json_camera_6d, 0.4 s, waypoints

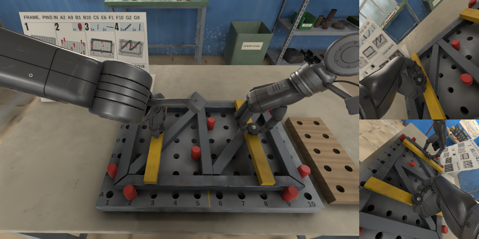R 193 22 439, 1 68 74, -99 -9 10, 28, tips 16 26 124, 24 69 125, 6 69 125, -10 40 59, -21 40 54. L -58 21 441, -1 67 74, -5 74 -67, 27, tips 15 -25 124, 25 -67 125, 6 -68 125, -9 -40 58, -21 -39 53. Base. Head 0 41. Camera 442, 0 -67 -74
{"right": {"position": [0.193, 0.022, 0.439], "rotation": [-0.136, 0.730, -0.670, -0.991, -0.094, 0.098], "gripper": 0.028, "thumb": [0.016, 0.026, 0.124], "index": [0.024, 0.069, 0.125], "middle": [0.006, 0.069, 0.125], "ring": [-0.010, 0.040, 0.059], "little": [-0.021, 0.040, 0.054]}, "left": {"position": [-0.058, 0.021, 0.441], "rotation": [0.999, 0.043, -0.031, -0.053, 0.739, -0.672], "gripper": 0.027, "thumb": [0.015, -0.025, 0.124], "index": [0.025, -0.067, 0.125], "middle": [0.006, -0.068, 0.125], "ring": [-0.009, -0.040, 0.058], "little": [-0.021, -0.039, 0.053]}, "base": [0.000, 0.000, 0.000], "head": [0.000, 0.709]}

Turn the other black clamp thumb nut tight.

{"right": {"position": [0.192, 0.021, 0.439], "rotation": [-0.729, 0.506, -0.461, -0.684, -0.540, 0.490], "gripper": 0.013, "thumb": [0.018, 0.058, 0.111], "index": [0.022, 0.053, 0.120], "middle": [0.005, 0.052, 0.119], "ring": [-0.010, 0.042, 0.056], "little": [-0.021, 0.041, 0.051]}, "left": {"position": [-0.058, 0.020, 0.442], "rotation": [0.744, 0.498, -0.445, -0.668, 0.552, -0.499], "gripper": 0.012, "thumb": [0.018, -0.059, 0.112], "index": [0.022, -0.050, 0.119], "middle": [0.006, -0.053, 0.119], "ring": [-0.010, -0.041, 0.056], "little": [-0.021, -0.040, 0.052]}, "base": [0.000, 0.000, 0.000], "head": [0.002, 0.709]}
